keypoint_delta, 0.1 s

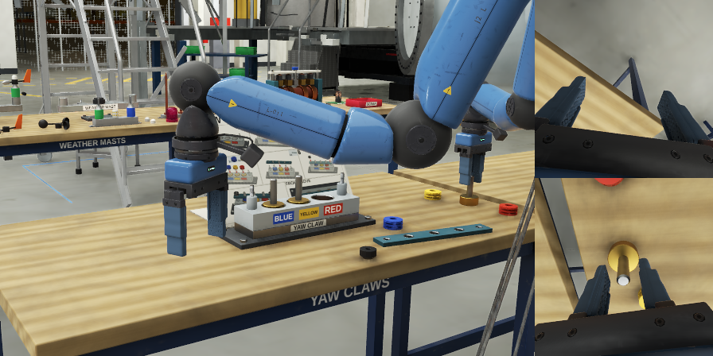R 537 395 1736, 0 100 0, -78 0 -63, 39. L -101 315 971, 0 100 0, -48 0 -88, 94. Base. Camera 463, 0 22 97, 100 -1 0

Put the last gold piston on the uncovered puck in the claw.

R500516500500499501500500501 L500500500 B500500500
